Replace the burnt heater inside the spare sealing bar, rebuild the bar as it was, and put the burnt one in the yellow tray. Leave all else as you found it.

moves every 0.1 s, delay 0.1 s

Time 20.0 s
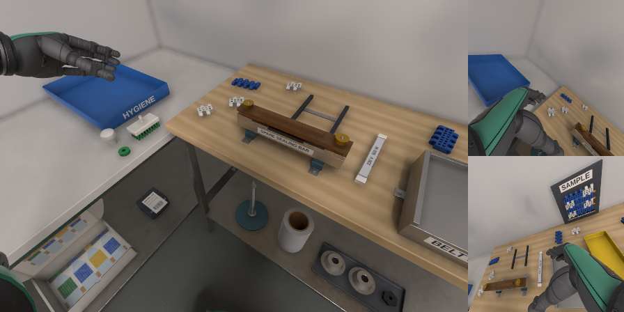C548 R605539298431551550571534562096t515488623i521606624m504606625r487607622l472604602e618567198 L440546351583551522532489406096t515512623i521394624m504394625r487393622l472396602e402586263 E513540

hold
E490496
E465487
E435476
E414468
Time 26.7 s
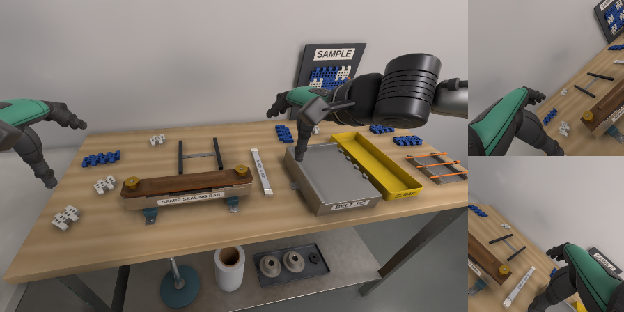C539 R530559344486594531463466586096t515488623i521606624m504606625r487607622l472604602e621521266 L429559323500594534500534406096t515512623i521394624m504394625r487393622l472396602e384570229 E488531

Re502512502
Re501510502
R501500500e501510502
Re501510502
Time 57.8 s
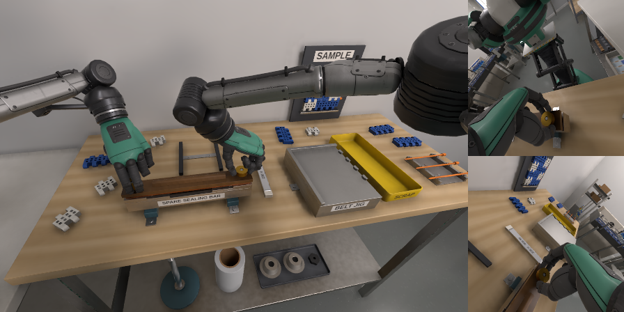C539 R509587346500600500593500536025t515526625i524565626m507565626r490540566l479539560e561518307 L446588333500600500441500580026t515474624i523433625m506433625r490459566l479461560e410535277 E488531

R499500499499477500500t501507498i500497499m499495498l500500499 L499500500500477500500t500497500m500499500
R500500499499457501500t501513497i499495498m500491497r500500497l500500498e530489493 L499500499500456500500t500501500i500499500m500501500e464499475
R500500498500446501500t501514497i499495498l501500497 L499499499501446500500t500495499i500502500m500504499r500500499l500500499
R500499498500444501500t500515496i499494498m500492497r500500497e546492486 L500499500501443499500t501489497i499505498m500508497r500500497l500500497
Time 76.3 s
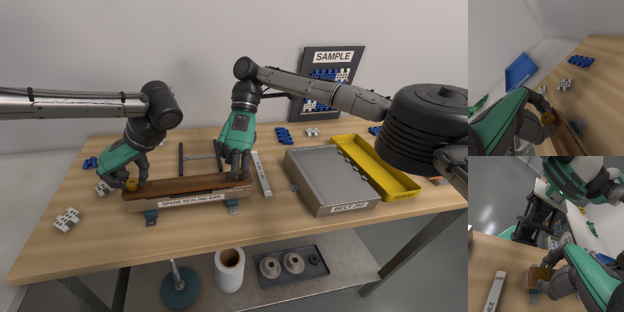C539 R509587346499600500476499403021t516529624i524563625m506565625r490542556l478541551e564535309 L446589333500600500600500504021t516472624i524438625m507435625r490457556l478458551e413519277 E488531

R499499499
R499499499500500500500 L499499499500500500500
Rt498516495i498492498m501493497r500501499
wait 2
R499499499501500499500t498512496i499494498m500494498 Lt500487497i498507498m500506498
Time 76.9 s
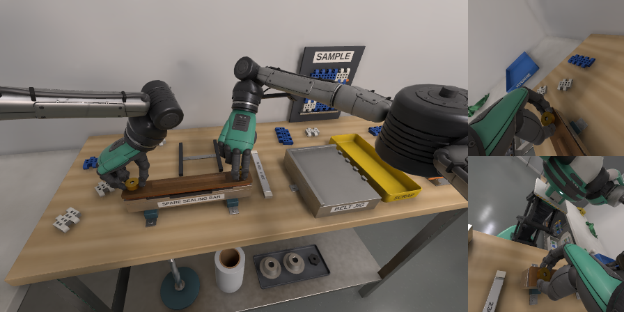C539 R509587346498600499476499403021t516529624i524563625m506565625r490543556l478541551e564535309 L446589333500600500600500505021t516472624i524438625m507435625r490457556l478458551e414519277 E488531

R498499499501500498500t500504499i500498499m500498499 L500500498500502500500t500495499i499502499m500502499
Rt500499500i500501500m499500500 Lt500501500i500499500m500499500
Rt500499500i500502500m500501500 Lt500501500i500499500m500499500
Rt500499500i500502500m500502500 Lt499502500i500499500m500498500
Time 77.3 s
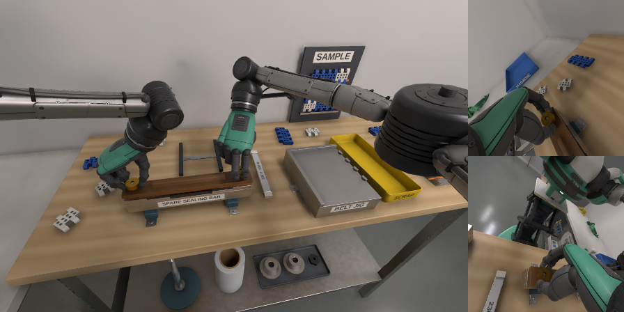C539 R509587346499600500477500403023t516527624i524564625m507566625r490543556l478541551e564535309 L447589333499600500600501504023t516473624i524437625m507434625r490457556l478458551e414519277 E488531

R499499500500504499500t500498500i500502500m500503500 L500499499500505499500t499502500i500498500m500498500
R500500500500523499500t499495500i500506500m500506500r500499502l500499501 L499499499500524499500t499505500i500493500m500495500r500501501l500501501
R500500499500544500500t499493500i500507500l500499504e544500492 L499499500500544500500t499507500i499490500m500494500r501503503e474490481
R501499499500555500500t499495500i499506500r500499505l500499503 L500499499501554501500t500505500i499492500r500502506l501502505
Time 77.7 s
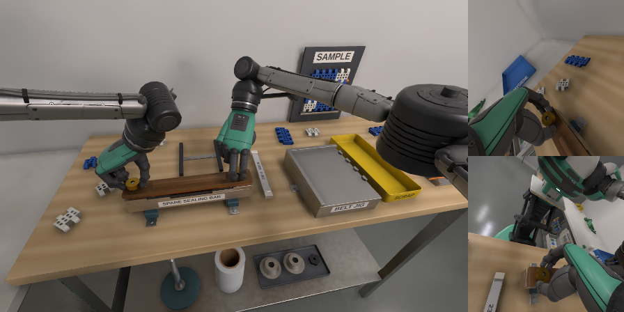C539 R509587346500600500464500407029t516525624i524567625m507569625r490543556l478541551e567535308 L447589333500600500599500490029t516476624i524433626m507431625r490458556l478459551e411518275 E488531

R501498498500557500500r500499503l501499506 L501499498501556500500t500502500i500497500l501501504e464493468
R500498499500557500500r500499506e553495477 L500499498500557500500r500500503l501502504
R500499499500556500500r500499505l501499504 L499500499500556500500t500499500i500501500r500500502l500500504
R500499499500553501500t500501500r500499505e538486476 L499499499500553500500r500500502
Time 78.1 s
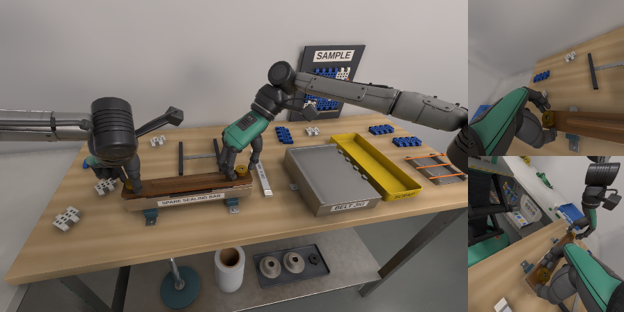C539 R509587346501600500413501451038t515520624i523573625m507573625r490541560l478540556e588534302 L446588333500600500570500429039t515481624i524426626m507427625r490460561l478460555e397515263 E488531

R500500499501550501500r500500502e527480480 L499500499500549500500r500500502
R500499500501547501500r500500501 L500499500501546499500r500500502l501500501
R500499500500543501500 L499500501501543499500r500500502
R500499500500541500500r500500501e503482495 L498500501500541499500r500500502
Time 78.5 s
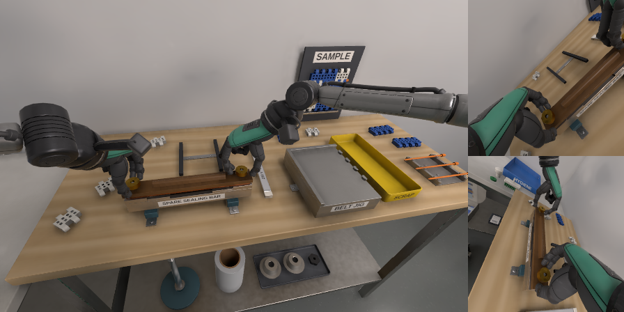C539 R509587346501600500405501532038t515520624i523573625m507573625r490540565l479539559e600527294 L447589333499600499494499400038t515480624i524427626m507427625r490460564l478461559e386519250 E488531

R500500499500540499500e498488500 L498499502500539500500
R499500499500539500500 L499499502501538499500
R500500501500540500500 L499500501501539499500
R500499502500542500500 L499500501500542500500
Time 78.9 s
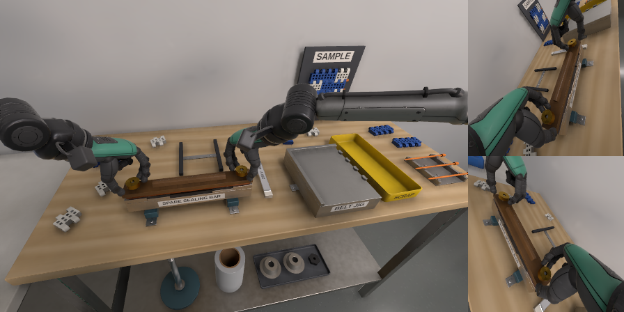C539 R509587346501600500433501574038t515521624i523573625m507573625r490540566l479539559e600522293 L446589333499600499446499416038t515480624i524427626m507427625r490460566l479461559e383523247 E488531

R499499501500545499500 L499500500500545501500
R499500501500549499500 L500500500500549500500
R500500501500554499500e456493521 L500500501500553500500e523512534
R500500501500556499500 L501500501500556500500
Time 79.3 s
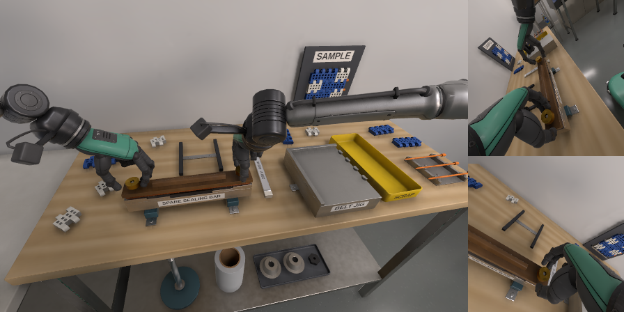C539 R509587346500600500498500600038t515521624i523573625m507573625r490540566l479539559e590520299 L446588333499600500404499472038t515480624i524427626m507427625r490460566l479461559e387531254 E488531

R500499501500557499500e449499518 L501499501500557501500e538503540
R500500500499557499500 L501500500500557501500
R500500499499557499500e453499509 L501499500500557501500
R500501498499545499500e460493504 L501500500499544501500
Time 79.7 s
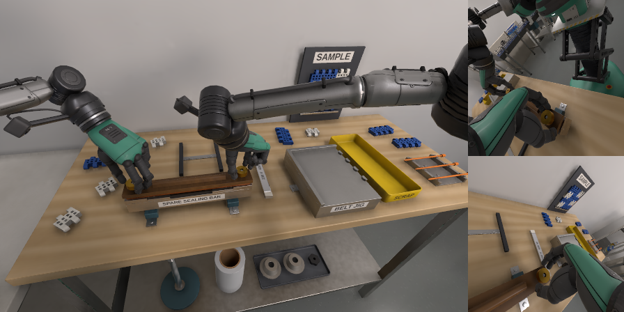C539 R509587347499600501564500577038t515521624i523573625m507573625r490540566l479539559e571520306 L446589333500600500409500541038t515480624i524427626m507427625r490460566l479461559e401534271 E488531

R500499499499523499500 L500499500500523502500
hold
hold
hold
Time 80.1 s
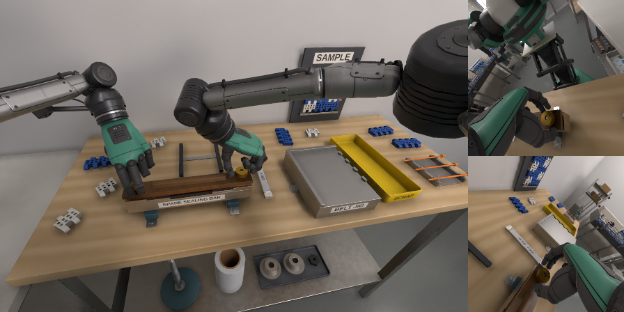C539 R509587347500600500593500536038t515521624i523573625m507573625r490540566l479539559e561519307 L446589333501600500441501580038t515480624i524427626m507427625r490460566l479461559e411534277 E488531

R499500500t500505500i500495500m500495500 Lt500495500i500506500m499505500
hold
Lt500495500i500506500m500505500
Rt500504500i500495500m500495500 Lt500496500i500506500m500505500
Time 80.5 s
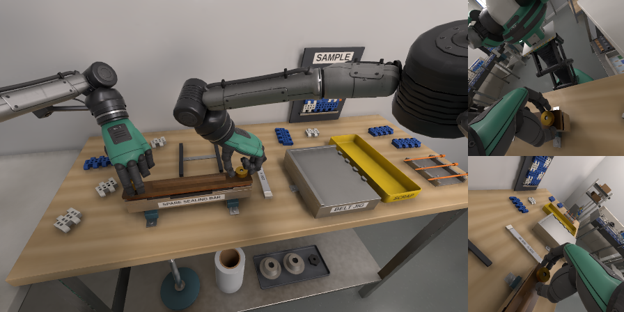C539 R508587347500600499593500536031t515524624i523570625m507569625r490540566l479539559e561519307 L446589333500600500441500580031t515476624i524431626m506430625r490460566l479461559e411534278 E488531

Rt500504500i500495500 Lt500496500i500506500m500505500
Ri500495500m500498500 Lt500496500i500506500m500501500
Rt500502499i500499499 Lt499500500i500502500m500501500
R500500500500496500500t500508498i500496499m499496499r500500498l500500499 L499500500500496500500t500494498i499505498m500504498r500500499
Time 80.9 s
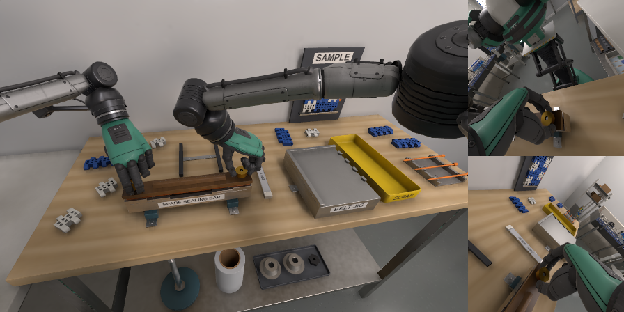C539 R508587347500600499593500537025t515527625i524566626m507567626r490540566l479539559e560519307 L446589333500600500441500580024t516473625i524436626m506433626r490460566l479461559e411534278 E488531

R500500500500477500500t501515496i499493498m499492497r500500497l500500497 L499500500500477500500t501488496i499508497m500508497r500500497l500500497
R500499500500457500500t501517496i499492498m499491497l501500497e530489493 L499500500500457500500t501487496e465499476
R500499499500447501500t501517495i499493498r500500497 L499500500500446499500t501487496i498509497m500508497r500500497l501500497
R500500499500444501500t500517495m500492497r500500497l501501498e546493486 L499500500501443499500t502486496m499510496r500500497l501499498e457496461
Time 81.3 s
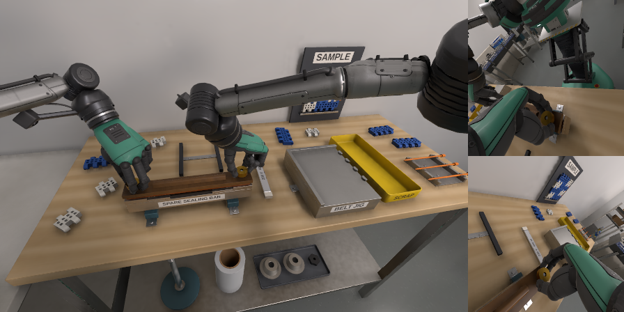C539 R508587347500600499577500564022t516528624i524564625m506565625r490540564l479539557e567516306 L446589333499600500419499559021t515471624i524436626m507434625r490460563l479461557e404534273 E488531

R500500499500443501500t499516495l500500498 L498500500501442499500i498510497l501499498
R500500499500444501500i499492498r500500497l500500498e549503481 L498499500501443499500t502486496r500500497l500500498e467490458
R500500499500448501500r500500497l500500498 L498500501500446499500l500500498
R500500499500451501500 L498499501501450499500r500499497l500500498e484481471
